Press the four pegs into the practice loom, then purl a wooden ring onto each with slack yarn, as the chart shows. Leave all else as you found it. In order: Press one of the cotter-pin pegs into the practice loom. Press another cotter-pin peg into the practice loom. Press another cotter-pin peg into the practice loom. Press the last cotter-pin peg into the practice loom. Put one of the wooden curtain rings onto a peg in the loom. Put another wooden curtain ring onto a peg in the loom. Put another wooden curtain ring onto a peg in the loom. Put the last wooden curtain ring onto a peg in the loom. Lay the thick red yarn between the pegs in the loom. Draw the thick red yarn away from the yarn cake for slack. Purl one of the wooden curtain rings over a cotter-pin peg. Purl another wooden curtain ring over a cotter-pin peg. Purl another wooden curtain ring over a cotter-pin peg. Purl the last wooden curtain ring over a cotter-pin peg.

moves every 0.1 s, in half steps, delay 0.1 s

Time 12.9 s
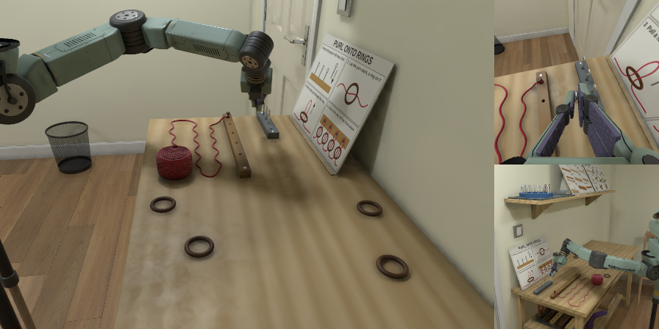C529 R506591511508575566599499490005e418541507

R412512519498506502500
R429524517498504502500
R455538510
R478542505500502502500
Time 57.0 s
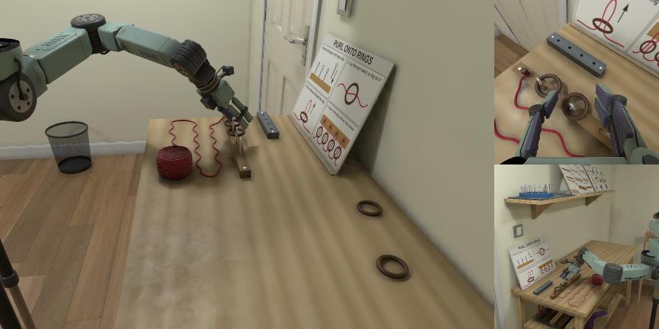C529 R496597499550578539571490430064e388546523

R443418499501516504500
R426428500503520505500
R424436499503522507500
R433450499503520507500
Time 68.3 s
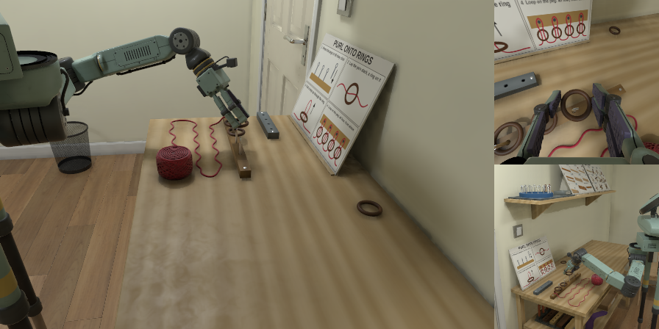C529 R498594481562574475474489404053e374574496

R506562499
R504550499
R502536498
R502520498
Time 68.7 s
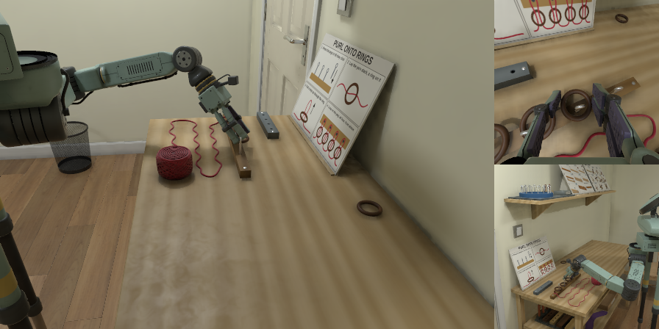C529 R499604481562575475474489404053e373579495

hold
hold
R500500500500500500510
hold
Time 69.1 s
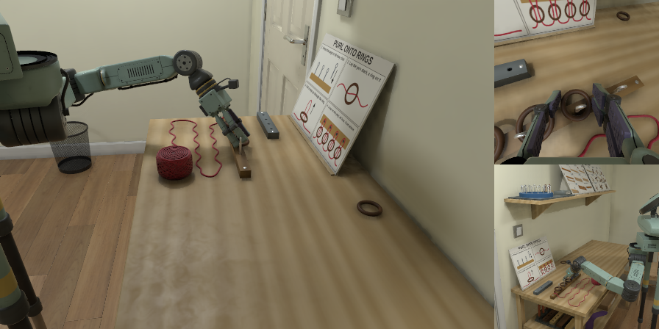C529 R500605481562575475474489404054e373579495

hold
hold
hold
hold
R500476500
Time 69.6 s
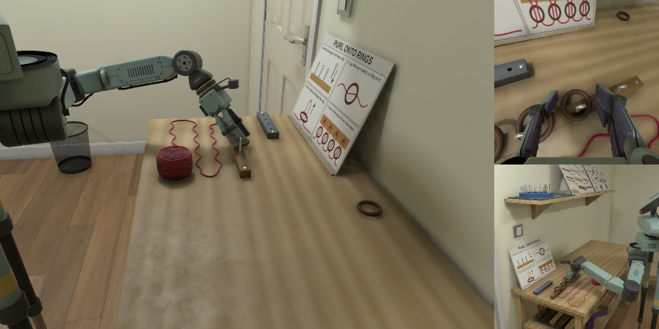C529 R500605481562574475474489404064e373579495

R500450500500500500506
R505420495
R513412487
R539438462500502500500
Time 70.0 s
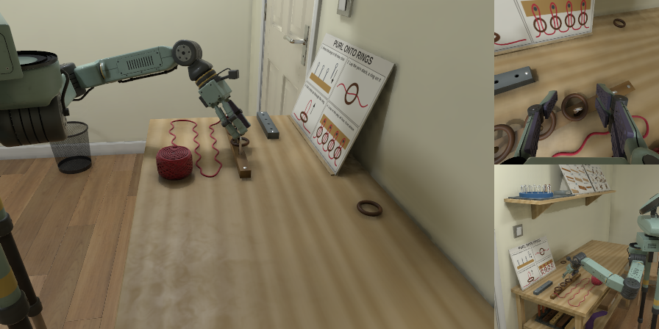C529 R500594480562574475474489404070e376572497

R568474437
R581502424500502500500
R584504421500504500500
R584504421
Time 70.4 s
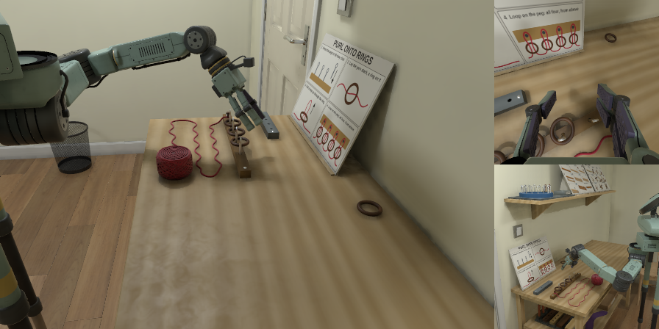C529 R511588470561575474473489404070e387566499

R583506423
R581506422500502498500
R584506421500504498500
R583504423
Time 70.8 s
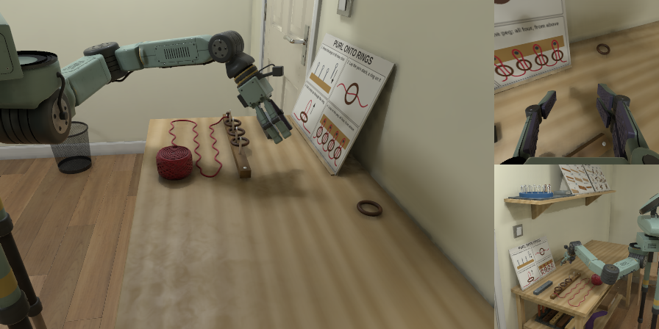C529 R530589452560575473470489405070e412560499

R583506423500502500500
R581506424500502500500
R583506423500504498500
R581506424
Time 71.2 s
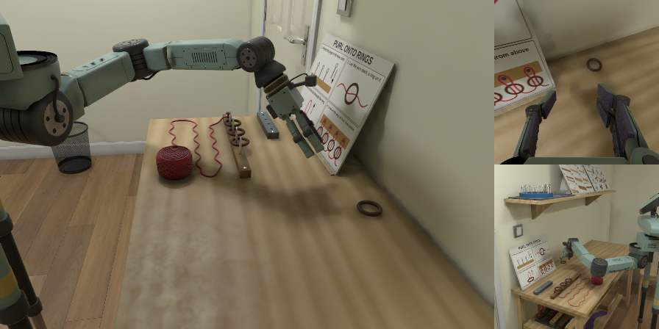C529 R547590436559575471469489406070e433557493

R581504422498502498500
R581506422
R580506428500502500500
R568504437
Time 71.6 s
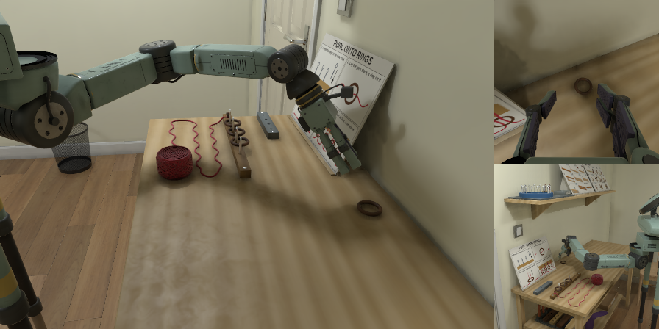C529 R562591422559575470467489406070e447557486

R549504456500502498500
R526504475
hold
hold
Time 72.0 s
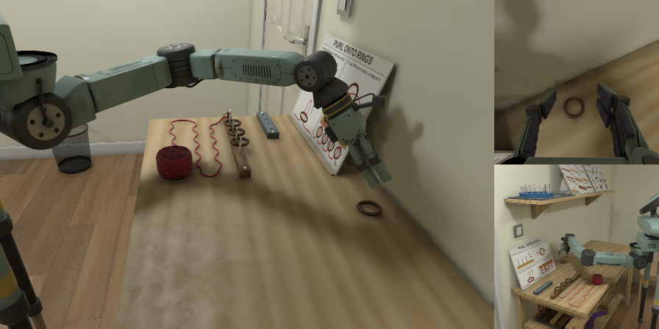C529 R572592412559575469466489407070e459556477

R500500502
hold
hold
R502520500
R502540498
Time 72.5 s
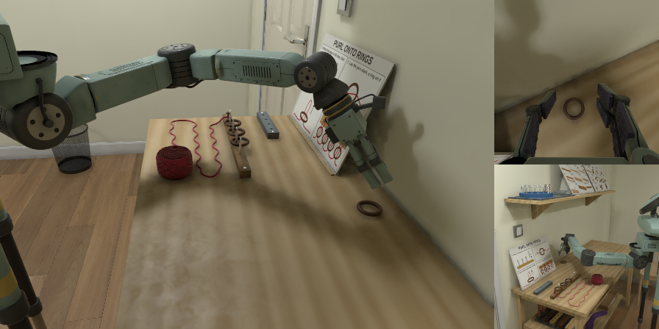C529 R572592412559574469466489407070e459557477

R503562497
R503568497
R502560498
R500546500
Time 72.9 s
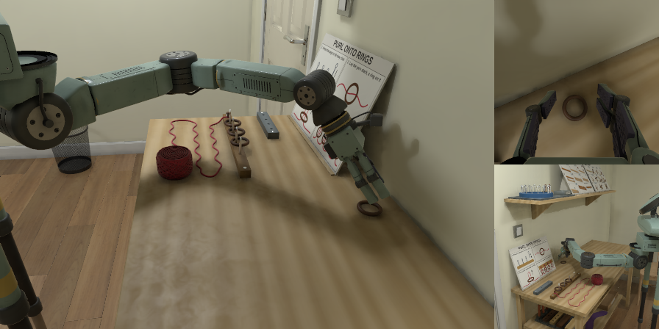C529 R573605412559575469466489407070e459563477

R500532500
R500526500
R500514500
hold
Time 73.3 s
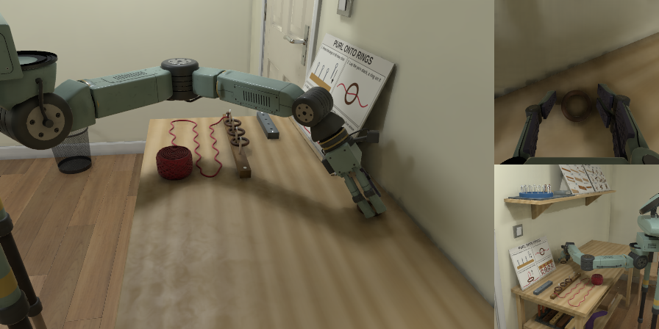C529 R573611412559575469466489407070e459566477

R500500500
R500500500500500500482
hold
hold
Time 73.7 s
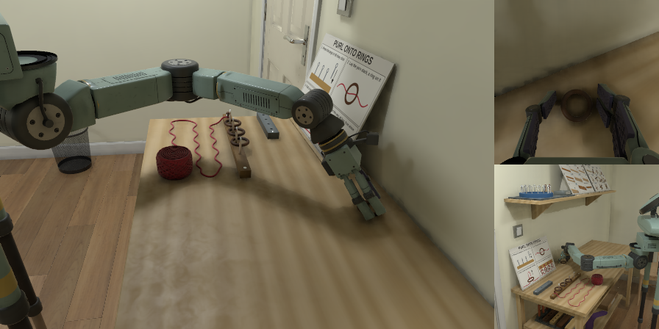C529 R573611412559574469466489407068e459566478

hold
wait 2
R502504502
hold
hold
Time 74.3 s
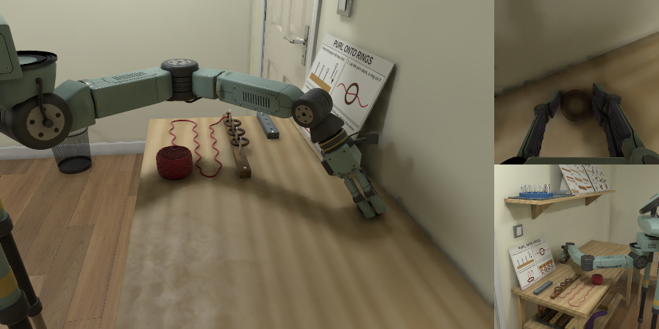C529 R573611412559574469465489407054e459566478

R502482502
R500454502
R495418503
R485404511
R463414526
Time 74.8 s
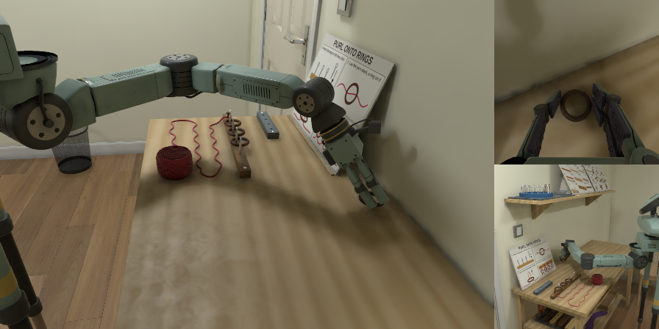C529 R573602412559574469466489407053e459561478

R439434543
R422464556500502502500
R414484564
R411498566500504500500
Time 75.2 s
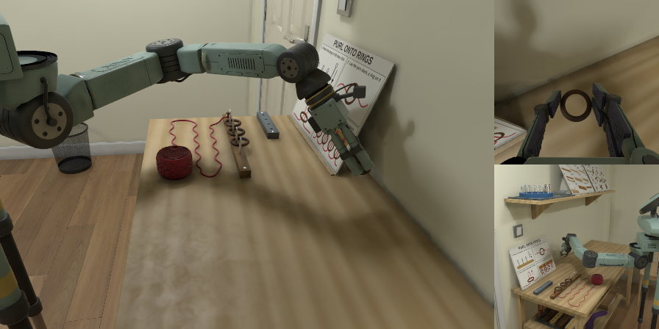C529 R560588422559575469465489407053e444555488

R409502565
R409502565
R409502565500502502500
R409502567
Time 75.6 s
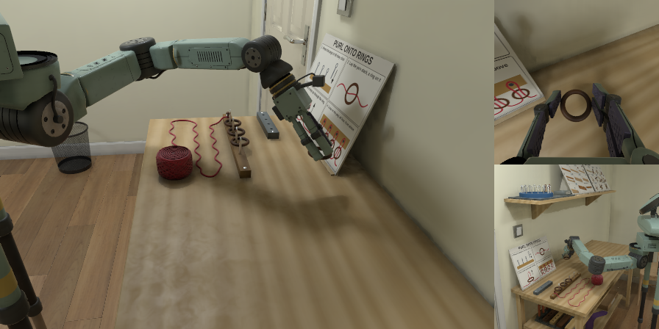C529 R541588435559574469464490407053e423558497

R407502567500504502500
R409502565
R409502565e395532509
R409502567500502502500e399536504
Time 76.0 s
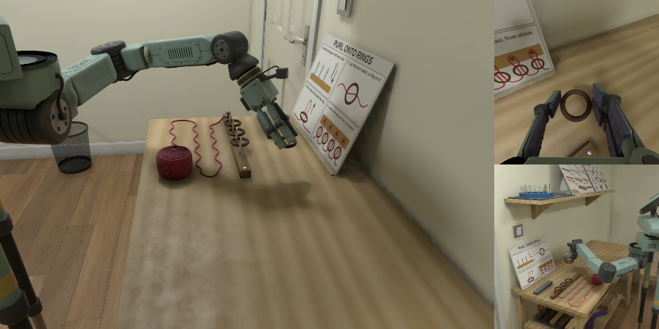C529 R523588449559574468463490408053e401563500

R412502564500504502500
R419506559
R429516551
R458534533
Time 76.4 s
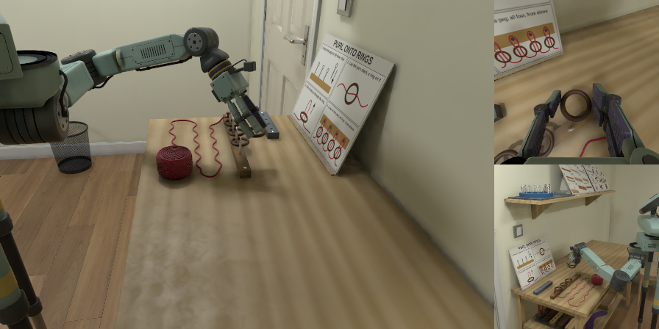C529 R505588461558574467461490408053e383570498

R485552513
R502562502
R504562501
R504550501
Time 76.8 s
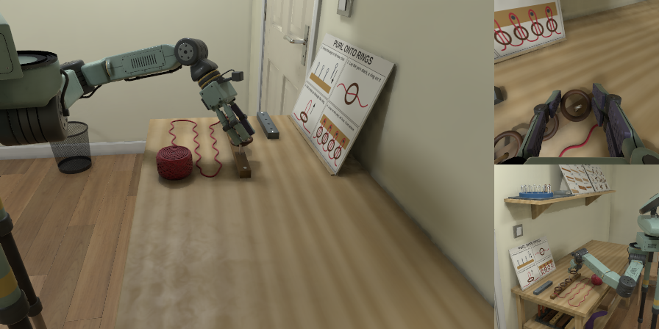C529 R502599464558575467461489409053e380576497

R502538500
R500518500
R500508500
hold
